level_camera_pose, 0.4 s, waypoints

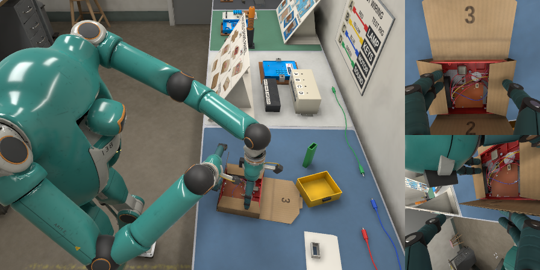R 30 757 607, 24 66 71, -26 75 -61, 96, tips 0 -57 146, 12 55 146, -12 56 146. L 127 838 575, 0 100 -1, -28 -1 -96, 108, tips 0 64 145, 12 -61 147, -12 -61 147. Base. Camera 881, -2 72 70, 100 3 0
R507689402524566571474575439096t500500500i500500500m500500500 L532709394500600499472499404108t500500500i500500500m500500500 B500500500

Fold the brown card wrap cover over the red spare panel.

R510691401521565573479576438096i500500501m500501499 L532710394500600501472501404107t500498501i500501500m500501500
